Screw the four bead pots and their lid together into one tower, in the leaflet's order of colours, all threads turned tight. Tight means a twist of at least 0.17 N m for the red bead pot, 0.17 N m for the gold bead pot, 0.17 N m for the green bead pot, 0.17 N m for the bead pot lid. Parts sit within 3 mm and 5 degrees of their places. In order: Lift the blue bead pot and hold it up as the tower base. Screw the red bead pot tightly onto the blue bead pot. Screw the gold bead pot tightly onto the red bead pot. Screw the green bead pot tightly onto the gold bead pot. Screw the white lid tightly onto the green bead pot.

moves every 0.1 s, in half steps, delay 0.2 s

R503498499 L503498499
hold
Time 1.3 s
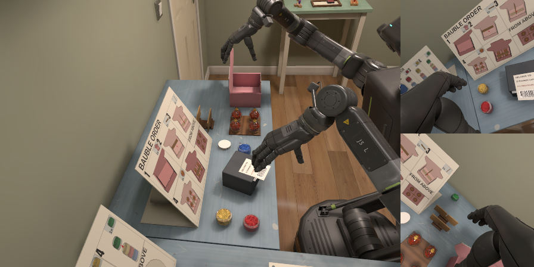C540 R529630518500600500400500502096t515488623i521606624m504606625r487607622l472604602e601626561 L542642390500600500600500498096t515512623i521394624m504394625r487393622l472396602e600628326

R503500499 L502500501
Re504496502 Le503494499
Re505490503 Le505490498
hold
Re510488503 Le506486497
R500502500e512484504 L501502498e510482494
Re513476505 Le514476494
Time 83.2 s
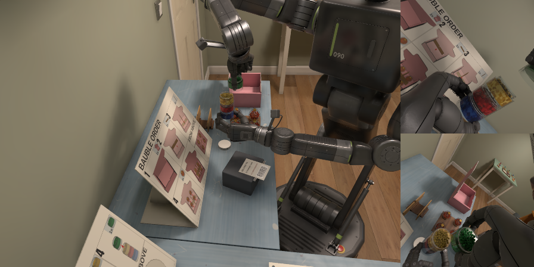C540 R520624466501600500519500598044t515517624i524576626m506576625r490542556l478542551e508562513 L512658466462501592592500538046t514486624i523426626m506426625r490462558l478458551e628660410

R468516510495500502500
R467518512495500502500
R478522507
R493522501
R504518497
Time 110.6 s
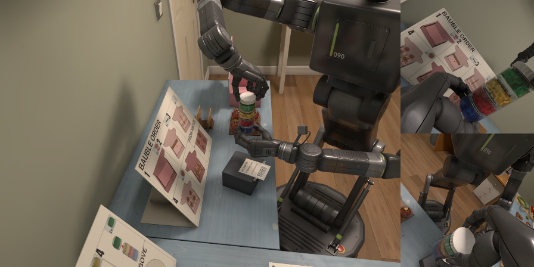C540 R528627446498600500600502506044t515516624i524576625m505575625r490542556l478542552e506567516 L527659445461500592592500539046t513486624i523426626m506426625r490462558l478458551e646661399

R502500501497610501500
R502500501497608501500e527480578
R504500502497596501500
R504500502497584501500
R504500502498576499500e525460520
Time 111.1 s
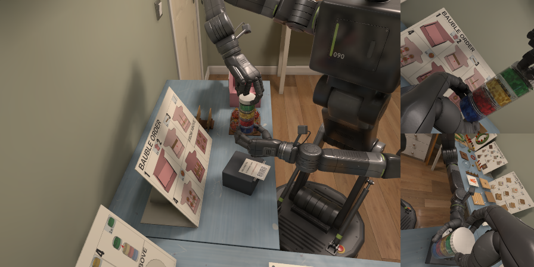C540 R528627447498600499561501421044t515516624i524576625m505575625r490542556l478542551e509567540 L528659445461500592592500539046t513486624i523426626m506426625r490462558l478458551e646661399

R504500502498572499500e518466512
R504500500500572500500e505488503
R504500500500570500500e494510494
R502500501500574500500e485520481
R502500501500584500500e477518463
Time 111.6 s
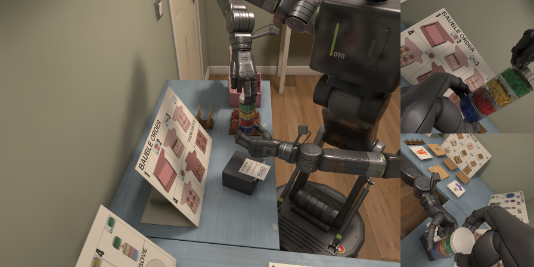C540 R528627447498600499497499400044t515516624i524576625m505575625r490542556l478542551e514560546 L528658445461500592592500539046t513486624i523426626m506426625r490462558l478458551e646661399

R502500501498592499500e475512437
R503500499498602499500
R504500500498610499500
R505500498500614500500
R505500498500612500500e516456368
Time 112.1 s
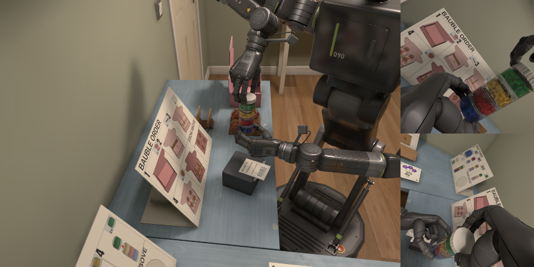C540 R528627447498600498431498428044t515516624i524576625m505575625r490542556l478542551e510562534 L528658445461500592592500539046t513486624i523426626m506426625r490462558l478458551e646661399

R504500500501602498500e529456386
R504500502501588498500
R505500503500566500500
R505500503500542500500
R504500502500522500500
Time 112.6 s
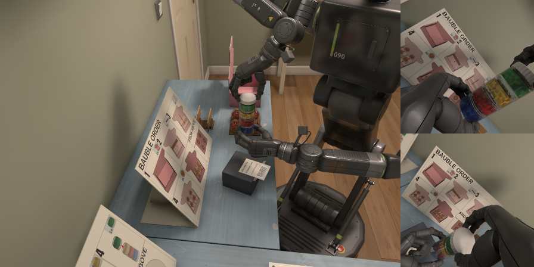C540 R528627447498600498401498510044t515516624i524576625m505575625r490542556l478542551e514551506 L528658445461499592592500539046t513486624i523426626m506426625r490462558l478458551e646661399

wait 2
Rt503531492i497482496m501485496r500501499
Rt501515498i499491499m501493499r500501500
Rt500499500i501500500m499500500r500499500
Ri500501500m499501500r500499500
Rt500499500i500502500m499502500
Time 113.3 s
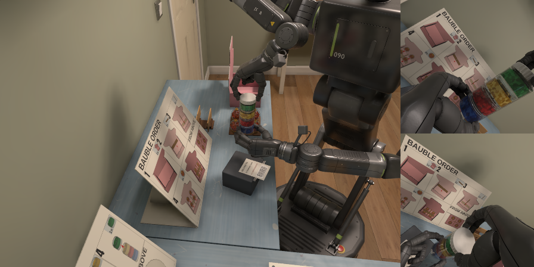C540 R528627447497600498405498530045t515516624i523576625m506575625r490543556l478542551e515551501 L528659445461500592592500539046t513486624i523426626m506426625r490462558l478458551e646661399

Rt500499500i500502500m500502500
Rt500498500i500503500m500503500
Rt500493500i500508500m501508500r500499504l500500502
Rt500495500i500506500m501506500r500499503l501498505
Rr500499507l500499503
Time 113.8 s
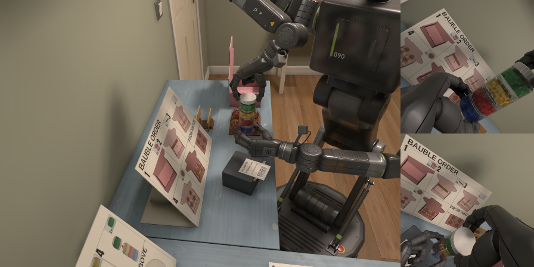C540 R528627447498600498405498530051t515513624i524579625m505578625r490542556l478542551e515551501 L528658445460499592592500540046t513486624i523426626m506426625r490462558l478458551e646661399

Rt501500500l501498505
R504498502502486501500r500499503
R502498501502462501500t500501500r500500502e497498528
R502498501502432501500r500500502l500500502
R500498500502404501500
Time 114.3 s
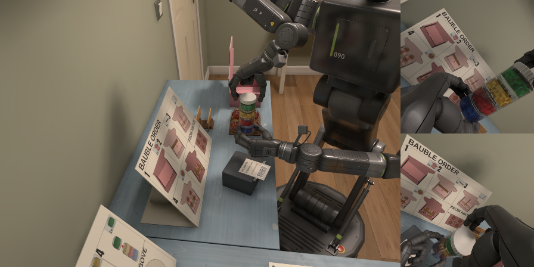C540 R528628447498600499404498527061t515508624i524585626m506584625r490540564l479539558e515551502 L528658445460499592592500540046t513486624i523426626m506426625r490462558l478458551e646661399

R502498501502388501500e477532617
R502498501502384501500
R503498499502386501500e492550630
R503500499502394501500
R504496497502402501500
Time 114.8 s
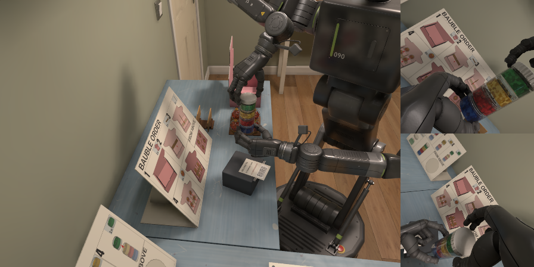C540 R528628447498600499414498448061t515509624i524585626m506584625r490540566l479539560e510557525 L528658445460500592592500540046t513486624i523426626m506426625r490462558l478458551e646661399

R504496497502410501500
R503498499500416500500
R503498499500418500500
R501498498500418500500e493540512
R501498498502418501500e485548494
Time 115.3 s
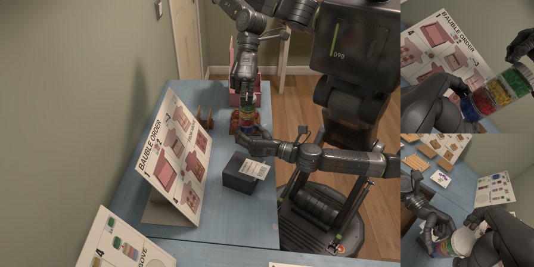C540 R528628447498600500482499402061t515509624i524585626m506584625r490540566l479539560e510569545 L528658445460500592592500540046t513486624i523426626m506426625r490462558l478458551e646661399

R503498499502412501500e479556475
R504498500502402501500e475558457
R504500500502394501500
R504498500502386501500
R503496499502382501500
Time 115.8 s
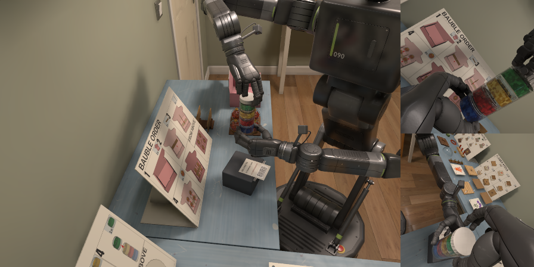C540 R528628447498600499555501416061t515509624i524585626m506584625r490540566l479539560e507581542 L528658445460500592592500540046t513486624i523426626m506426625r490462558l478458551e646661399

R504498500502380501500e486500398
R504498500502380501500
R504498500503382504500e502482394
R502498501503382504500
R502498501503382504500e515468408
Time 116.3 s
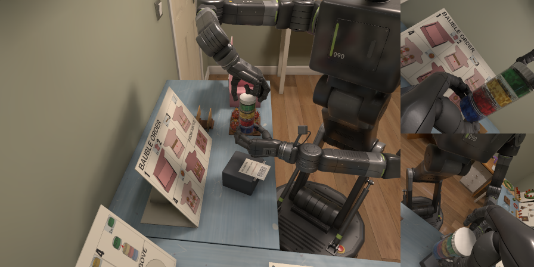C540 R528628447499600498600501503061t515509624i524585626m506584625r490540566l479539560e503584519 L527658445460500592592500540046t513486624i523426626m506426625r490462558l478458551e646661399

R502498501503384504500e523440422
R502496501502394505500e531416437
R504496502503412504500e532422453
R504498502504436502500e527442467
R502498501502458501500e519460481
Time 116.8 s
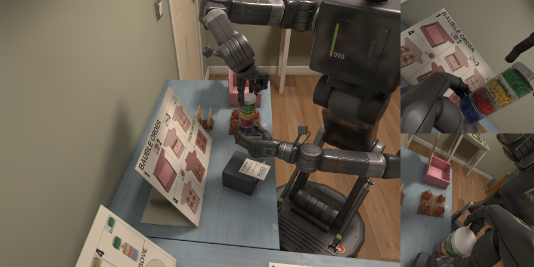C540 R528628447498600498551502586061t515509624i524585626m506584625r490540566l479539560e507572498 L527658445460500592592500540046t513486624i523426626m506426625r490462558l478458551e646661399

hold
hold
R502498501500500500500
hold
hold
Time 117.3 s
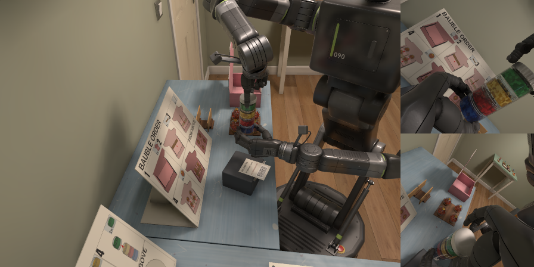C540 R528628447498600499520501598061t515509624i524585626m506584625r490540566l479539560e511564494 L528658445460500592592500540046t513486624i523426626m506426625r490462558l478458551e646661399

Rt500504500i500496500m500496500
Rt500505500i500495500m500495500
Ri500495500m500495500
Rt500504500i500495500m500495500
Rt500504500i500495500m500495500
Rt500504500i500495500m500495500
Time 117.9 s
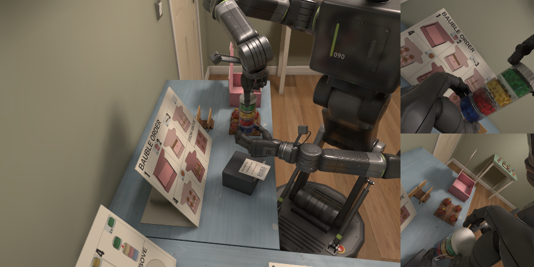C540 R528628447498600499520501598052t515513624i524580626m506579625r490540566l479539560e511564494 L528658445460500592592500540046t513486624i523426626m506426625r490462558l478458551e646661399

Rt500501500i499499500m500499500
Rt501514498i499494499m500495498r500501499l500500499
Rt502526495i499489498m500489497r500500497l501500497
Rt502532492i499485497m500485496
R502498501499506502500i498485497r500500497l501501497
R502498501499526502500t502532491i498482496m500483495r500500497l501500498
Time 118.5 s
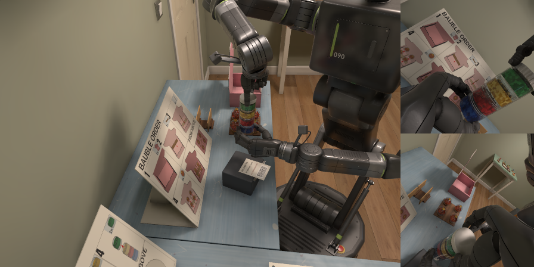C540 R528628447498600499520501598045t515516624i524576625m506576625r490540564l479539558e511564494 L528658445460500592592500540046t513486624i523426626m506426625r490462558l478458551e646661399

R504498502498550499500l500500498e493502517
R504498500498580499500r500500497l500500498
R503496499496600498500e486504547
R502498501496608498500t504531491r500501497l500501498
R502498501496610500500e486502577
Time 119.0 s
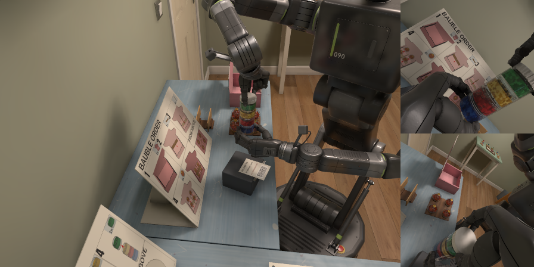C540 R528628447498600499550502586044t514517624i525575625m506576625r490540560l479540555e510564497 L528658445461500592592500539046t513486624i523426626m506426625r490462558l478458551e646661399

R504498502498610499500e486514586
R502496501498610499500t505531492r500501499l500501498
R502498501497610501500
R503496499497608501500
R503498499496610500500i497483496r499501499
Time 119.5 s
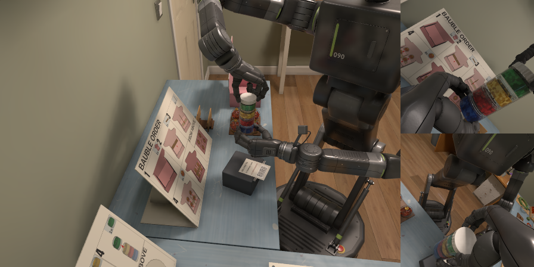C540 R528628447498600500600502507044t514517624i525575625m506576625r490541557l478541552e506567516 L528658445461500592592500539046t513486624i523426626m506426625r490462558l478458551e646661399

R503498499497610501500
R503498499497604501500
R503498499497598501500
R503498499497586501500
R504498500499576502500
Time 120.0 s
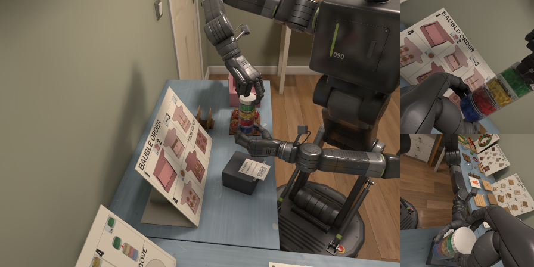C540 R528628447499600500564500423044t516517624i525575625m506575625r490542556l478542551e509568539 L527658445461500592592500539046t514486624i523426626m506426625r490462558l478458551e646661399

R504498500499572502500e513476514
R504498500500572500500e503496506
R502498501500574500500e493514496
R500498500500576500500e487514482
R500496500498582499500
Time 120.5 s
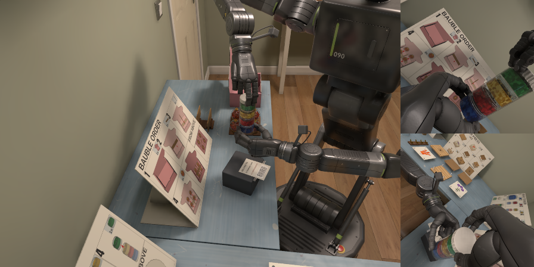C540 R528628447498600499500499400044t516517624i525575625m506575625r490542556l478542551e512564546 L528658445461500592592500539046t514486624i523426626m506426625r490462558l478458551e646661399

R501498498498590499500
R504498497498598499500
R504498497498606499500t502532491r500501500e504438382
R503498499498610499500
R503498499500612500500e519450370
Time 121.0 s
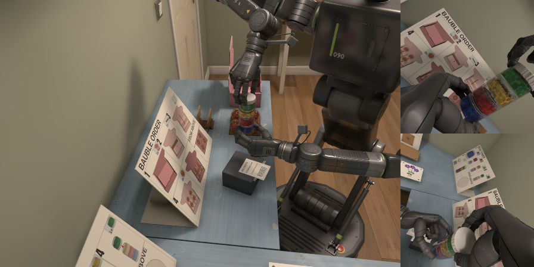C540 R528628447498600498433498426044t516517624i525575625m506575625r490542556l478542551e510561534 L528658445461500592592500539046t514486624i523426626m506426625r490462558l478458551e646661399

R504500500501606498500
R504498502501592498500
R504498502498570499500e517488439
R504498502498546499500t509532492
R504496502500526500500
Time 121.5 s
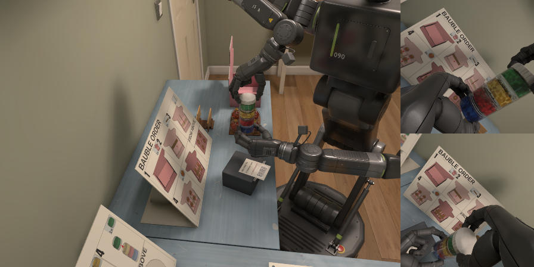C540 R528628447498600499400498508044t511517624i525575625m507576625r490543556l478542551e514552506 L528658445461500592592500539046t514486624i523426626m506426625r490462558l478458551e646661399

Rt513532492m499482494
R502498501
hold
Rt512533491
hold
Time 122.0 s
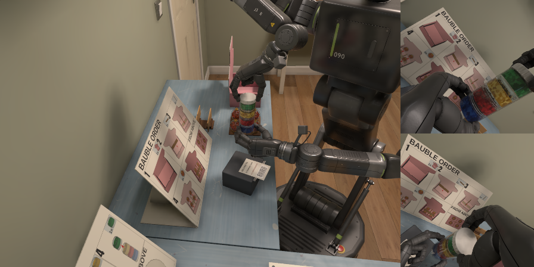C540 R528628447497600499404498529044t511517624i525574625m507576625r490543556l478542551e516550501 L528658445461500592592500539046t513486624i523426626m506426625r490462558l478458551e646661399

R504496502500504500500
R502496501t512533491
R502496501
hold
R502498501500502500500
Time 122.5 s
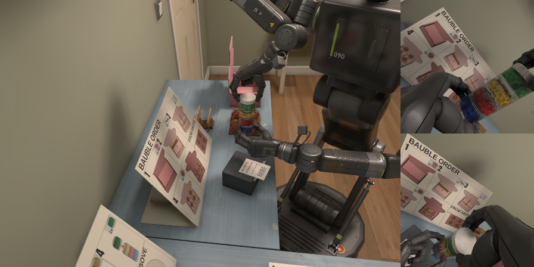C540 R528628447498600499404498529044t512516624i525574625m507575625r490543556l478542551e516550501 L528658445461500592592500539046t513486624i523426626m506425625r490462558l478458551e646661399

Rt513533491
Lt503479497i499511498m500511497
R504496502 Lt501493499i500504499m500504499
Lt500501500i500499500m500499500
Lt500502500i500499500
Ri497483496m498485495 Lt500502500i500498500m500498500
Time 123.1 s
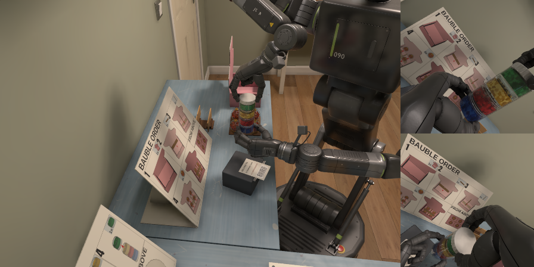C540 R528628447498600499404498529044t515516624i525575625m507575625r490543556l478542551e516551501 L528658445462500592592500538048t514487624i523425626m506424626r490462558l478458551e646661399

Rt500534490m499487496 Lt500502500i500497500m500497500
Rt497534491 Lt500504500i500493500m500493500r500500501l500501501
Rt495533491 Lt501508500i500489499m500489499r500500502l500500503
Lt501511500i500486499m500486499r500499505l500501503
Rt495533491 Lt501507500i500490500l501502505
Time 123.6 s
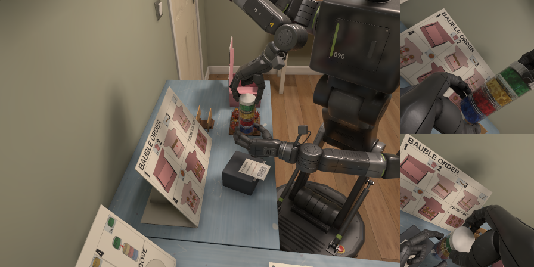C540 R528628447498600499405498530043t525516624i524575625m505572624r490543556l478542551e516551501 L528658445460499592592500540058t513491624i523419626m506419626r490462559l478458551e646661399

hold
Lr500499502l500500503
Rt497532491 L504498497l500500502
L509498487
L517498468r500499501
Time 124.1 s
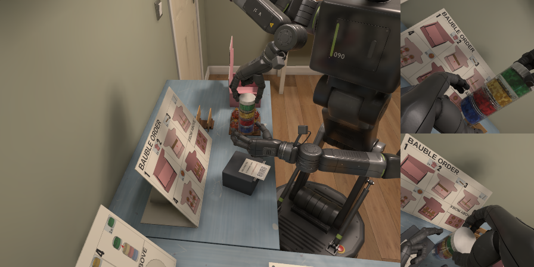C540 R528628447498600499405498530043t519516624i524575625m505574625r490543556l478542551e516551501 L528658445460499592592500540078t514500624i524407626m506407625r490461564l478460557e646661399

L525498448r500499501l500500501
L531496433
L533490425r500500501
R504498502 L533482425l501501501
R502512513 L533474429e530480464
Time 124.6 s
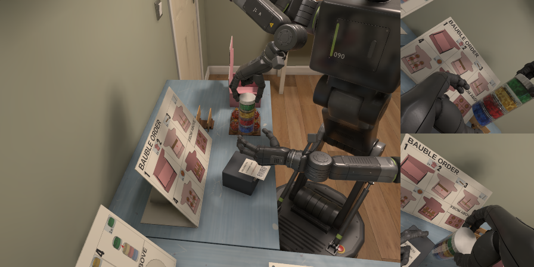C540 R528628447498600499405498530043t516516624i524575625m505574625r490543556l478542551e516551501 L533658433460500592592500540078t514500624i524407626m506407625r490460566l478460559e651661397

R503528524 L530468435
R503548540500498500500 L524470447
R503562549t500532491i498483497m501485495 L518476462
R502572556500498500500 L510484481
R503572554
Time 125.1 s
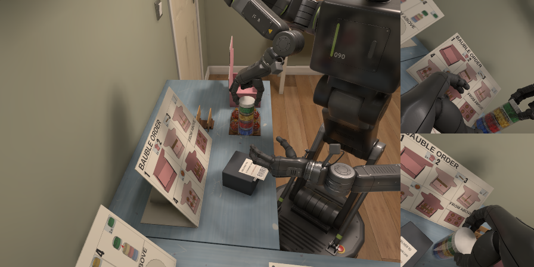C540 R528636452498600499404498529043t516516624i524575625m505575625r490543556l478542551e514553502 L540652417460500592592500540078t514500624i524407626m506407625r490460566l479461560e658656389

R503574549500498500500
R503576545500498500500e474572511
R504576536500498500500e469590515
R503572524500498500500e474598515
R502562513501498498500e483582511
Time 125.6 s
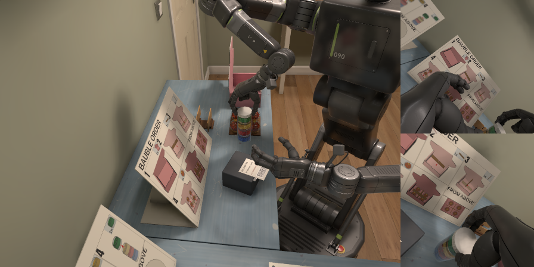C540 R528656465498600499404498528044t514517624i524575626m506575625r490543556l478542551e507567505 L540651415460499592592500540078t514500624i524407626m506407625r490460566l479461560e659656388

R503550504502500496500e491556504
R502532501e497538501
R503520499e496526503
R503510499e496522507
R503506499e500522504
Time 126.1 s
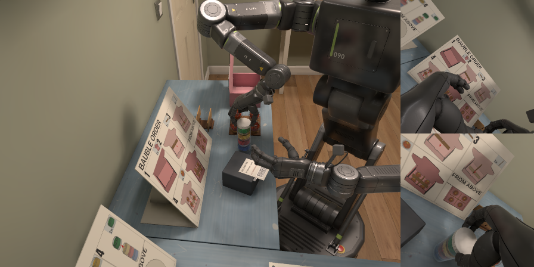C540 R528670467500600500404500527044t514517624i524575626m506575625r490543556l478542551e503585507 L540651415460499592592500540078t514500624i524407626m506407625r490460566l479461560e659656388

hold
Rt504532492m500484495
hold
hold
hold
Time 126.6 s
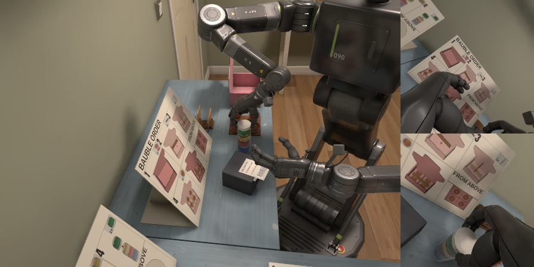C540 R528671467500600500404500527044t514517624i524575626m505575625r490543556l478542551e503589508 L541651415460499592592500540078t514500624i524407626m506407625r490460566l479461560e659656387

Rt502522496i498489498m501489497
Rt500505500i500497500m500497500
Rt500499500i500501500m500501500
Ri500502500m500502500
Rt500499500i500502500m500502500
Rt500499500i500503500m500502500
Rt501494500i500506500m500507500r500499502l500499501
Rt501489500i499511500m500512500r500498504l501497503
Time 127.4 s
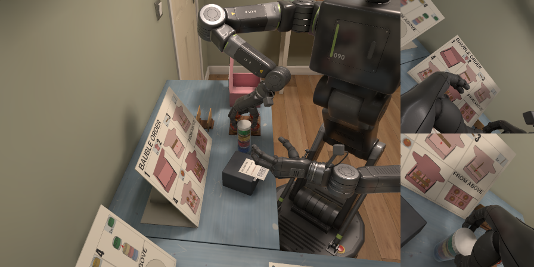C540 R528671467500600500404500527049t514514624i524577626m506577625r490543556l478542551e503589508 L540651415460499592592500540078t514500624i524407626m506407625r490460566l479461560e659656387

Rt502487499i499511500m501512500r500499503l501498505
Rt501494500m501507500r500499506
Rl500500502
Rt500502500r500499505l500501503
R502496501r500500502l500500504
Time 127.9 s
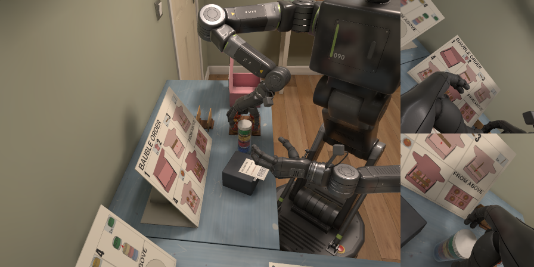C540 R528672467500600500404500527074t515501624i524590626m506590625r490541561l479539555e503589508 L540651415460499592592500540078t514500624i524407626m506407625r490460566l479461560e659656387

R502486501r500500502l500500502
R502472501l500500501
R502454501l501500501
R502440501
R502424501e503452520
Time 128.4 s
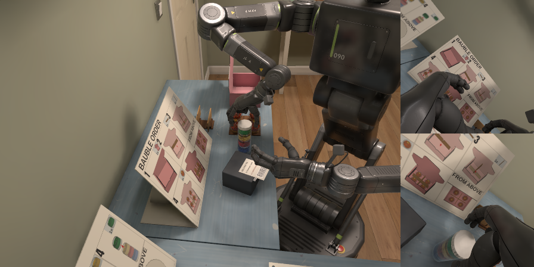C540 R528669467500600500404500527073t515503624i524590626m506591626r490540566l478539559e503588509 L540651415460499592592500540078t514500624i524407626m506407625r490460566l479461560e659656387

R502414501e503446524
R502408501e506444528
R504414502e509446525
R504426502e516440517
R504446502e514448512
